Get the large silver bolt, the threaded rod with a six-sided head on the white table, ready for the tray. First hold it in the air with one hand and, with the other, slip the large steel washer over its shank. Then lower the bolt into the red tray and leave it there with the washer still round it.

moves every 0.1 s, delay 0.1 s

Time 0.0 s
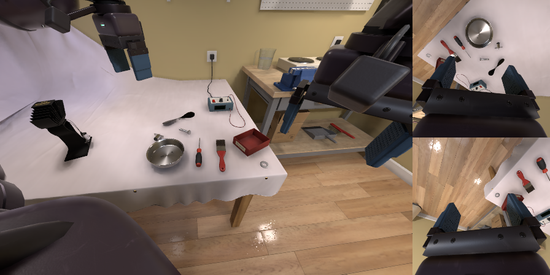C540 R542533290501600500421500562094e616502246 L452527345500600501422500562094e373502316

hold
R499495499e498505502 L499495499e499505502
R498485498501500499500e494508501 L498486498501500499500e499507505
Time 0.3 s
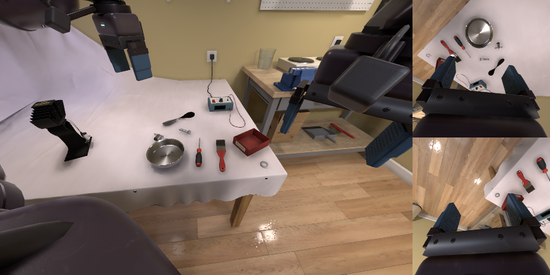C540 R542533290501600500421500562094e616502246 L452527345500600500422500562094e373502316

R497476498502500498500e490503497 L498477497e499500505
R497473497e488497493 L498475497501500499500e501490504
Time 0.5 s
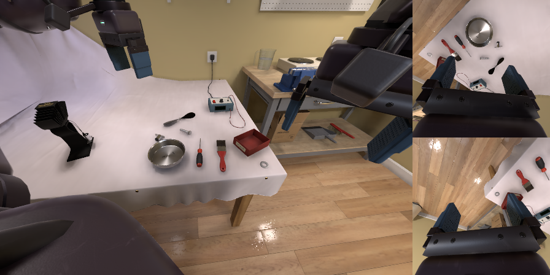C541 R543532292501600501422500562094e616507248 L453526346502600502422500562094e374507318

R500480499500500500500e489498491 L501479500e502483502
R503491503498500501500e491502491 L503488504499500501500e503482501
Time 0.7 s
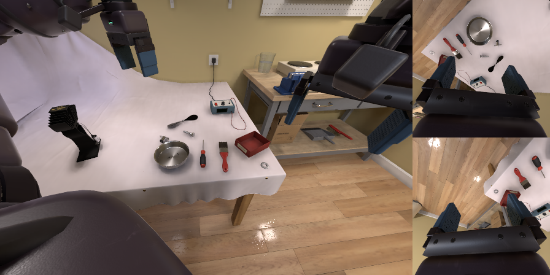C540 R546532295502600503421500562094e617512252 L456526350502600502422500562094e378511323

R504500504498500501500e494509496 L504498505498500502500e504492504
R502503503499500501500e498510500 L502503502e504501505
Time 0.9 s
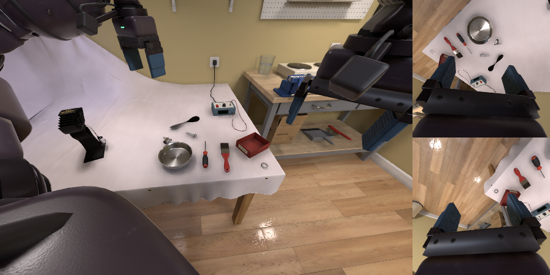C540 R549535299501600501422501562094e617517252 L459529354501600501422500562094e381511326

hold
hold
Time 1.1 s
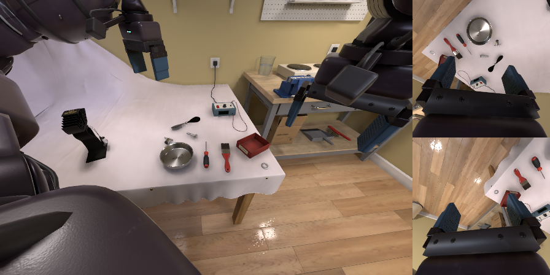C540 R550537300500600500421500562094e617520252 L460530354500600500422500562094e382511328

hold
hold
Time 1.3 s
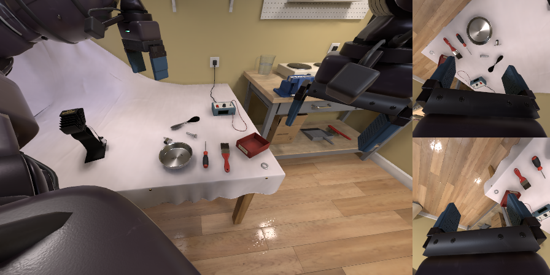C541 R549536299500600500421500562094e617520252 L460530354500600500422500562094e382512328

hold
Le501506503
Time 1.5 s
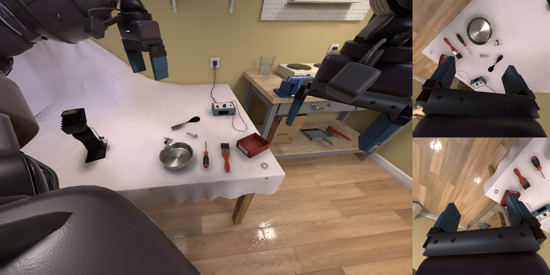C540 R549536300501600500421500562094e617519253 L460530354500600501422500562094e382512328

hold
Le502507504
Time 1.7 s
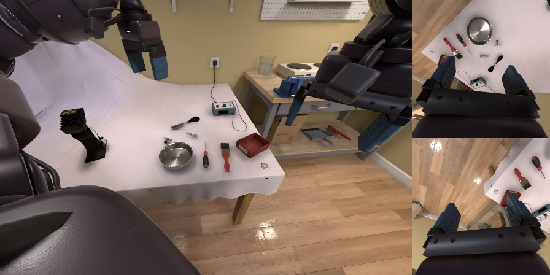C540 R549536299501600500421500562094e617519252 L460530354500600501422500562094e382512328

L500500500e502509505
Le503511506
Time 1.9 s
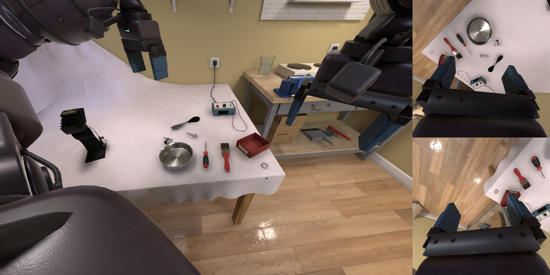C540 R549536299501600500421500562094e617519253 L460530354500600501422500562094e382514329

Le503509505
Le503509505
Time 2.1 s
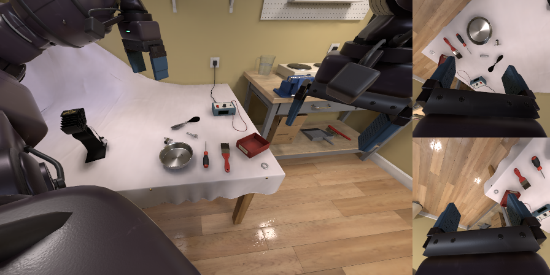C540 R549536300501600500421500562094e617519252 L460530354500600501422500562094e383516330

Le504510506
hold
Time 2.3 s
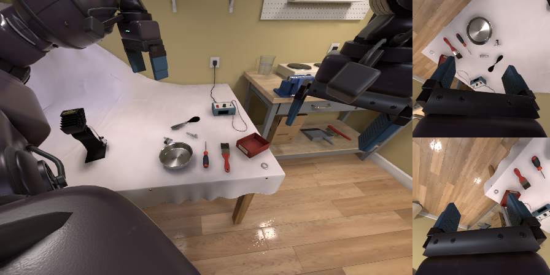C540 R549536299501600500421500562094e617519253 L460530354500600501422500562094e383518331

hold
hold
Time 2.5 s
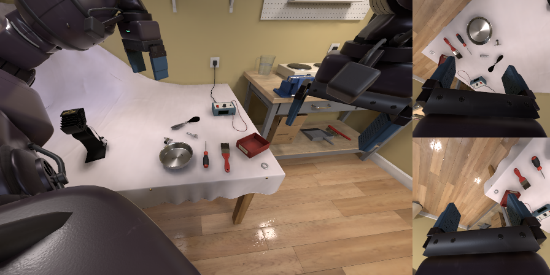C540 R549536300501600500421500562094e617519252 L460530354500600501422500562094e384520332

hold
R501509506500500500460e501497499 L502510507500505500460e499496498
R503519514500500500460e501493498 L504520515500509500460e498494497
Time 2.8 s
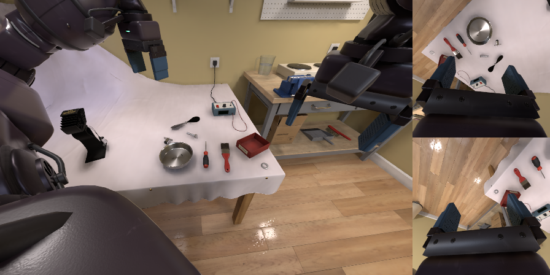C540 R549536300501600500421500562094e617519253 L460530354500600501422500562094e384520332

R506528521501500499460e501491498 L506529522500514500460
R507534526e498500502 L507533526500517500500
